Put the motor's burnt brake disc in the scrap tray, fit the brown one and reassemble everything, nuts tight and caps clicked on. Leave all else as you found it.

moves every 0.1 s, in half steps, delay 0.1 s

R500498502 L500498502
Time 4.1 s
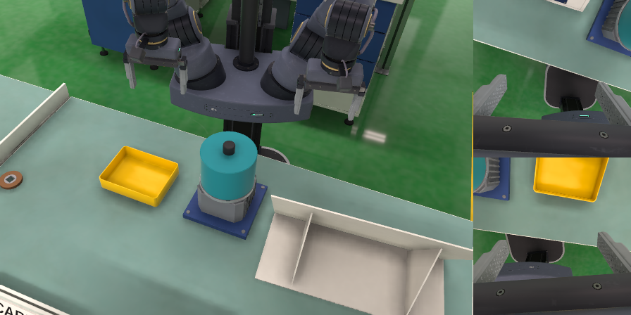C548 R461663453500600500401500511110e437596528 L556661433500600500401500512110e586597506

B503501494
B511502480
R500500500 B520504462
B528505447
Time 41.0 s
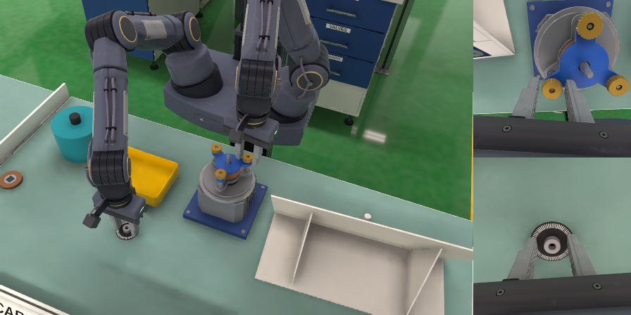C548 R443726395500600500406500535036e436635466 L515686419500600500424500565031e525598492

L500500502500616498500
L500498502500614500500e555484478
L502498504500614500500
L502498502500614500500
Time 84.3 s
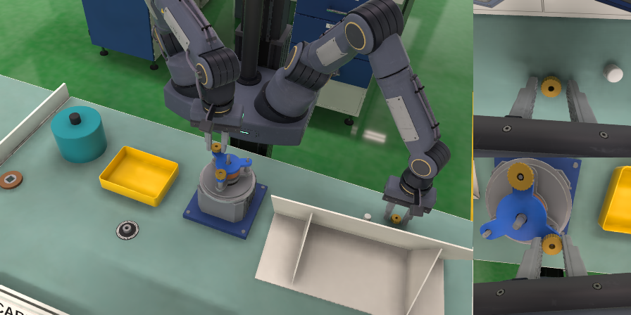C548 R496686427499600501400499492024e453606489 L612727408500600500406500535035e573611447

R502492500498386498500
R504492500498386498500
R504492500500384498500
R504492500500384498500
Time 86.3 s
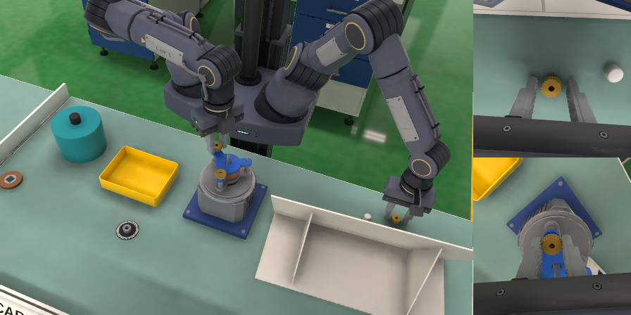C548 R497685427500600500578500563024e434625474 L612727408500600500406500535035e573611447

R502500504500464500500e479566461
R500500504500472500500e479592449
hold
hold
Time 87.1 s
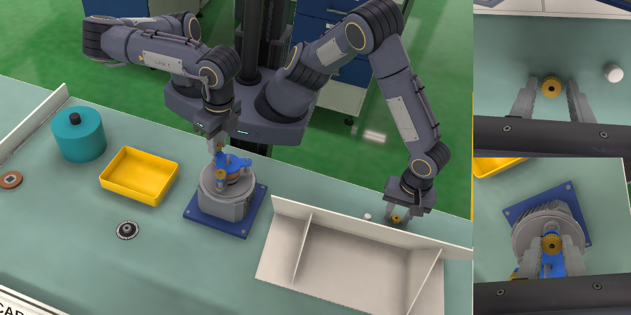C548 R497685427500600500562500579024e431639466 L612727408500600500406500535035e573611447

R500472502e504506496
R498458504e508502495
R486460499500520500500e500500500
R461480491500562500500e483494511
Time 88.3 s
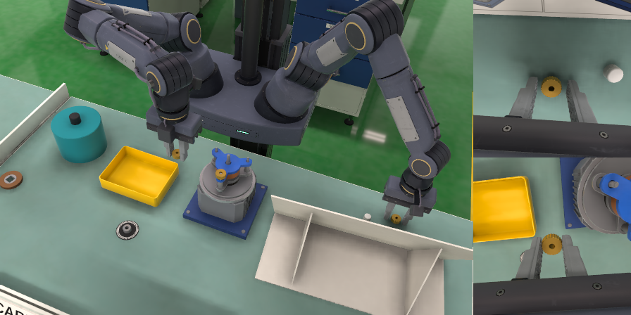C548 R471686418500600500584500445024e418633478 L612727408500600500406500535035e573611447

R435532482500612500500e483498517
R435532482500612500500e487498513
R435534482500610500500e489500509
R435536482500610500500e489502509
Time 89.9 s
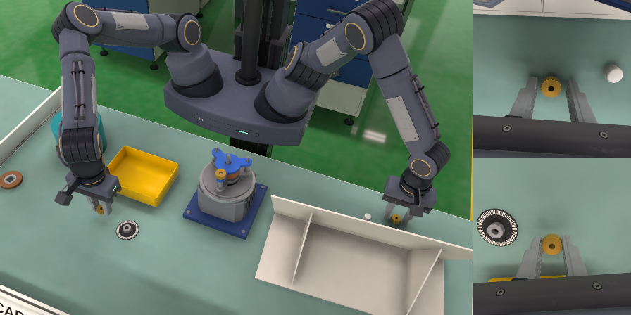C548 R427724405500600501406500535024e412641478 L612727408500600500406500535035e573611447

R500516502498500502512
R500504502500500500500
hold
hold
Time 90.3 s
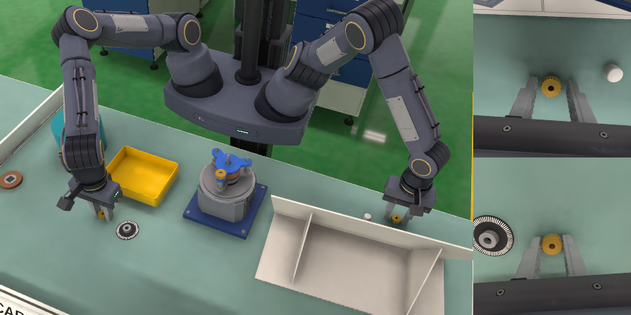C548 R427727405500600500406500535036e412642477 L612727408500600500406500535035e573611447

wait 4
R498498502
hold
hold
R498500502
hold
R500498502
R500490502
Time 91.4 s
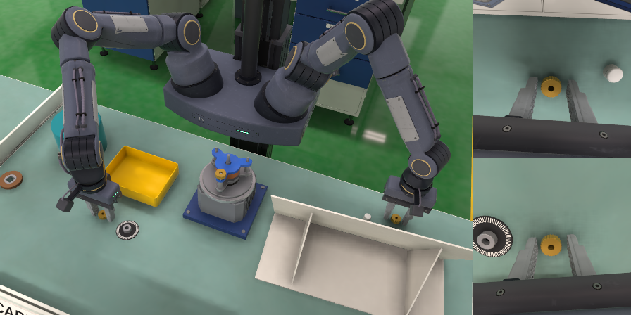C548 R427727405500600500406500535036e412642477 L612727408500600500406500535035e573611447

R500480502
R500470502
R502462502500504500500
R516446503500534500500
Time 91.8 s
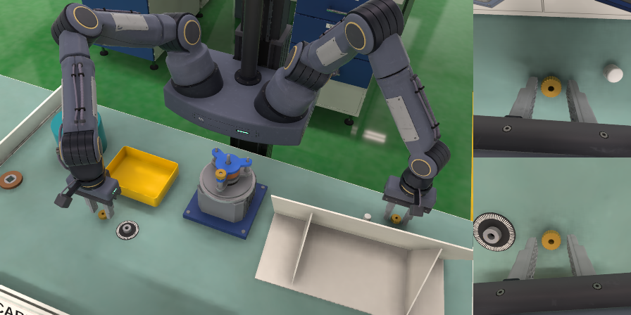C548 R427722405500600500407500536036e413639478 L612727408500600500406500535035e573611447

R536430504500568500500
R560424504500588500500e538452503
R575428505500592500500e544456499
R584434504500592500500e552458497
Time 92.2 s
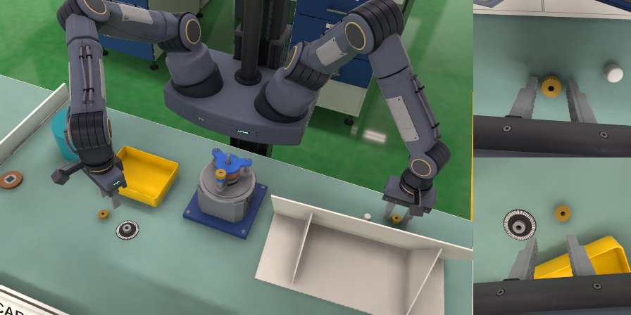C548 R438707405500600500440500580036e420629479 L612727408500600500406500535035e573611447

R588436504500592500500e556460496
R590442504500592500500e558464494
R591444506500592500500e560468494
R593446506500592500500e562472494
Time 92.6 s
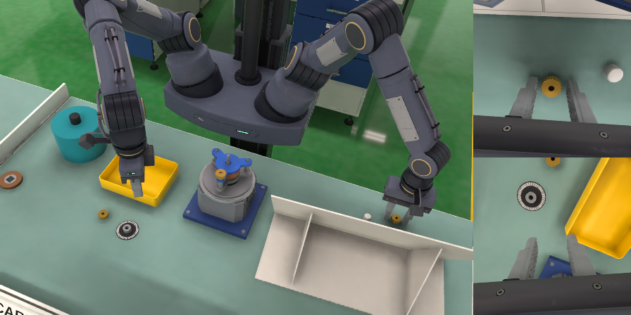C548 R457695406500600500503500600036e432621479 L612727408500600500406500535035e573611447

R593448506500592500500e562476494
R596448504500594500500
R595452506500590500500
R571466505500568500500
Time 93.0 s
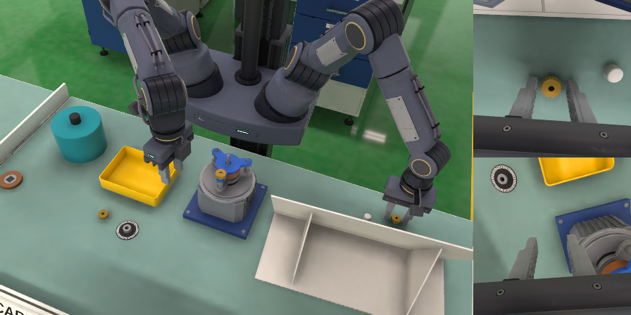C548 R477684406500600501563500577036e446616478 L612727408500600500406500535035e573611447

R548476505498548500500
R532484504500534498500
R530486504500530500500e534494500
R532488504500530500500e569482511
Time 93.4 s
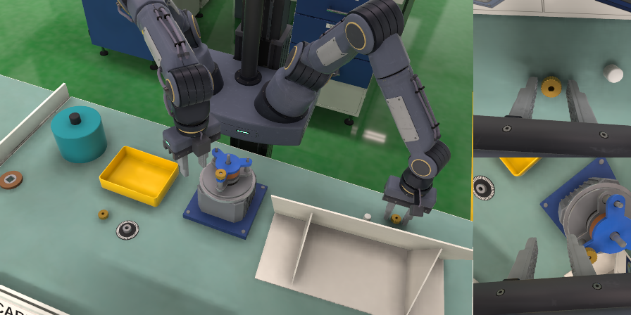C548 R486681407500600501583500556036e453614478 L612727408500600500406500535035e573611447

R534486504500530500500e600474523
R530486504500530500500e610480525
R528488502500532500500e614492522
R526492502498532500500e613508518
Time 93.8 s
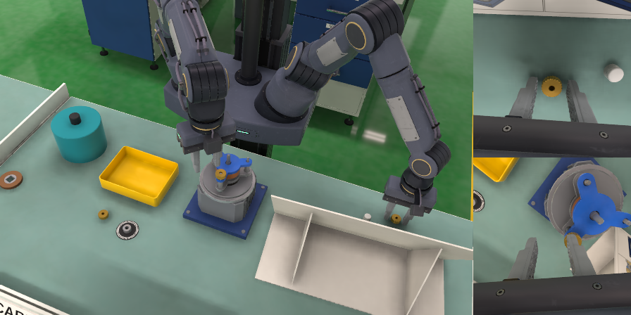C548 R493678407500600501594500535036e475610482 L612727408500600500406500535035e573611447

R526494502498534500500e617522516
R526494504500534500500e619540510
R524498502500528500500e609548505
R514518501498516500500e566538502
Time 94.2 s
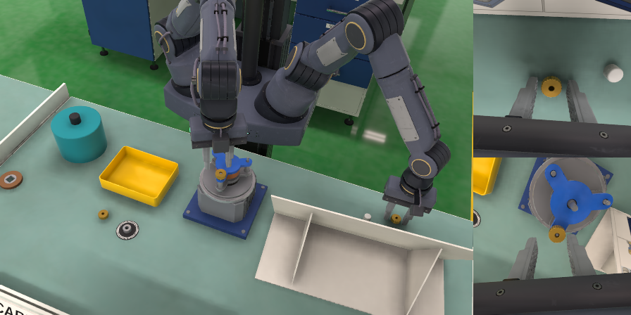C548 R499678407500600501599500514036e499617485 L612727408500600500406500535035e573611447

R502536500e530522498
R496540502
R498532502
R498520504
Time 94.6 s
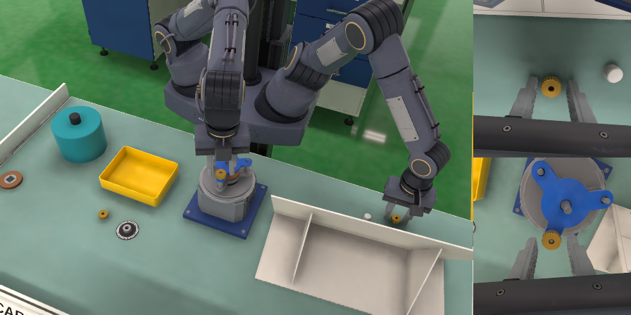C548 R500685407500600500599500511036e503620485 L612727408500600500406500535035e573611447

R498510502500500500464
hold
hold
R498498504
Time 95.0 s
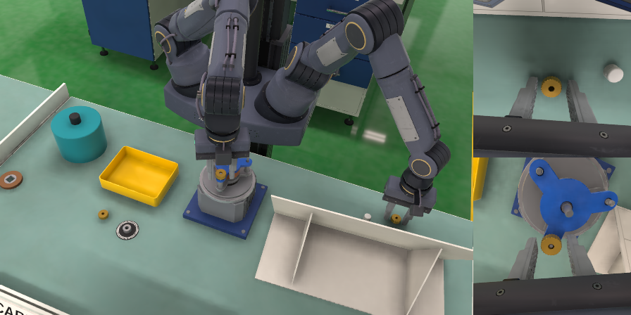C548 R500687407500600500599500511033e503620485 L612727408500600500406500535035e573611447

hold
hold
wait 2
R500498504500454500500
R500498504500406500500
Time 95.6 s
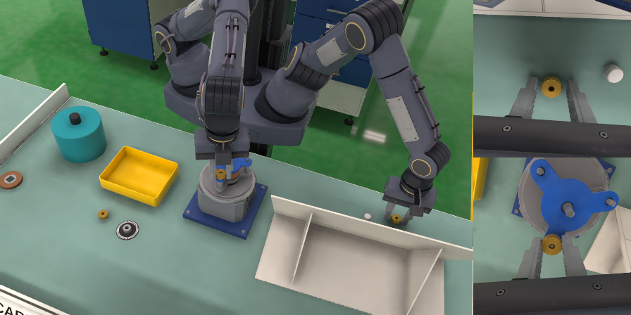C548 R500687407500600500599500513023e503619485 L612727408500600500406500535035e573611447

R500498504500384500500
R498498504500382500500
R498498504500384500500
R498498504500382500500
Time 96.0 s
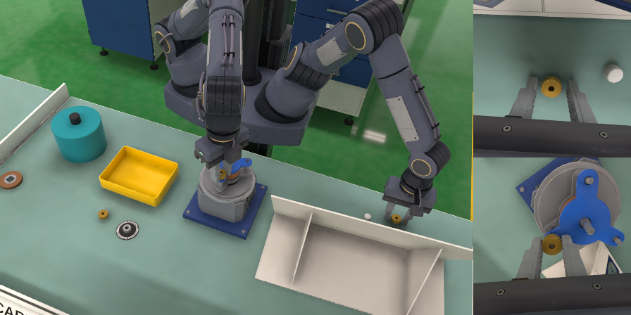C548 R500687407500600500558500581023e497616485 L612727408500600500406500535035e573611447

R498498502500384498500e476492494
R498498502500384498500
R498498502500384500500
R498498502500386500500
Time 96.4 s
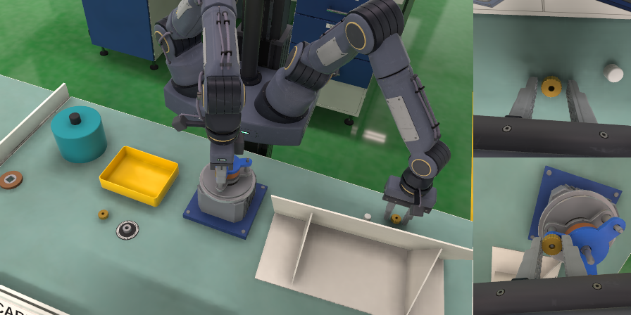C548 R500686407500600500478500597023e491614484 L612727408500600500406500535035e573611447

R498498502500386500500
R498498502500382500500
R498498500500384500500
R498498500500384500500
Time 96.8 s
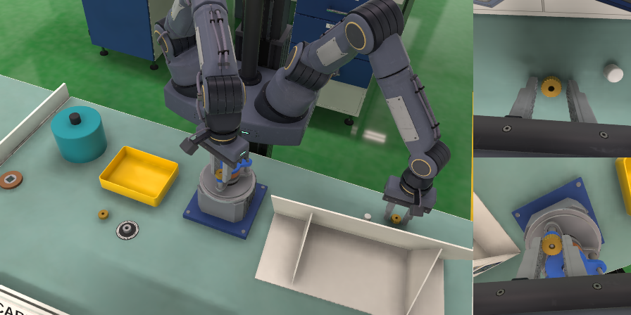C548 R500686407500600500413500549023e484612483 L612727408500600500406500535035e573611447

R500498500500384500500
R500500500500384500500e477502489
R500500500500384500500
R500500500500384500500
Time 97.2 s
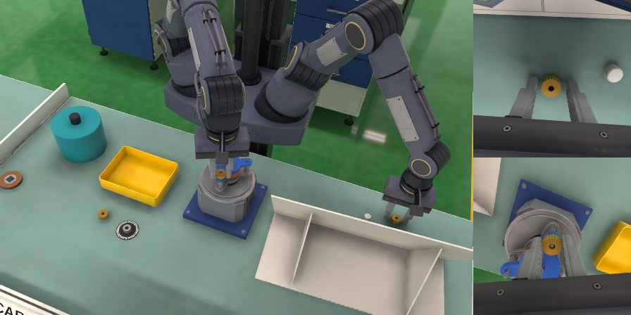C548 R500686407500600500405500468023e479612481 L612727408500600500406500535035e573611447

R500500500500384500500
R500500500500384498500
R502500502500386498500
R502500502500384498500
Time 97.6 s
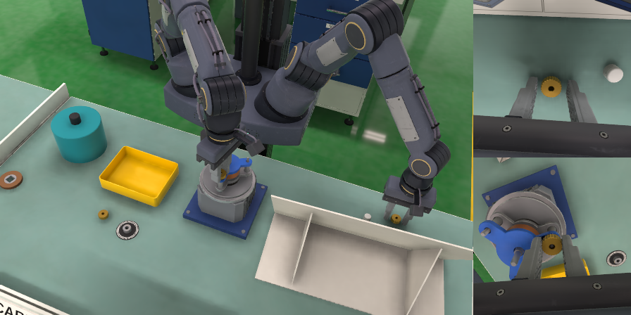C548 R499686407500600500460500408023e473612479 L612727408500600500406500535035e573611447

R502500502500384498500e479506491
R502500502500386498500
R502500502500384498500
R502500502500382498500
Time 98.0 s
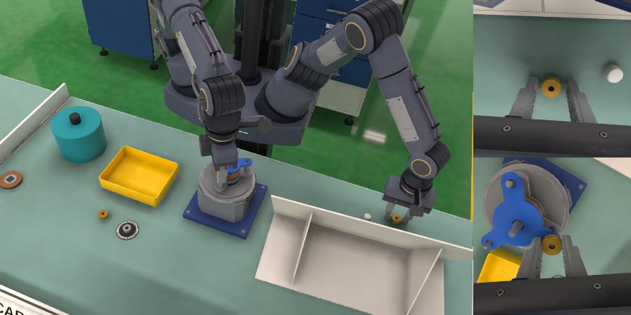C548 R499686407500600500542500409023e468614478 L612727408500600500406500535035e573611447

R502500504500384500500
R502500504500384500500
R500500504502384500500
R500500504502394500510
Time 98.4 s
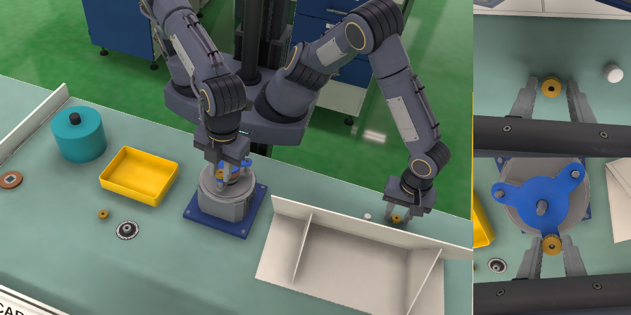C548 R500686407500600500596500471023e462616475 L612727408500600500406500535035e573611447

R500498504502432500508
R500498504500480500500
R500498504500538498500
R498498504500584500500
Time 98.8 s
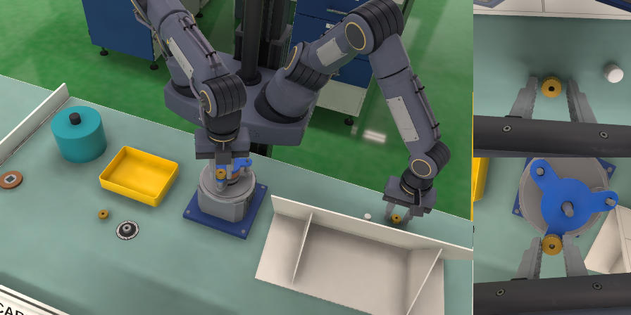C548 R500686407500600500600500507033e461616475 L612727408500600500406500535035e573611447

R498498502500606500500e527492508
R500498502500610500500
R498498502500610500500
R498498502500610500500
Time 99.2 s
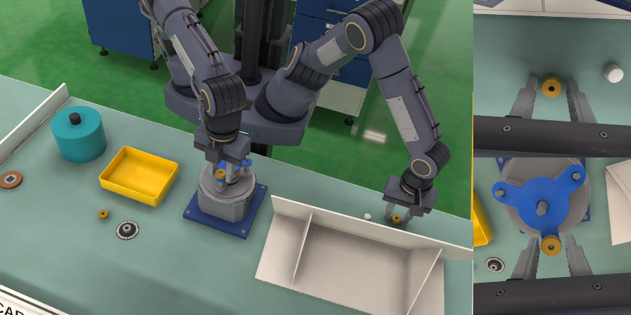C548 R500686407500600500578500438031e466614477 L612727408500600500406500535035e573611447

R498498502500610500500
R498498504500608500500
R498500504500608500500
R500498502500608500500
